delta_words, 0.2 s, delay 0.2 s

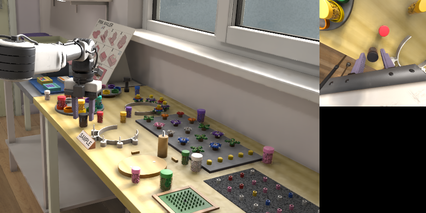R -231 449 1250, 0 100 0, 97 0 -22, 44. Base. Camera 488, 2 31 95, 100 -5 0

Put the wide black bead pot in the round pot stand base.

R down 3 away 1 tipnear 1 close 20
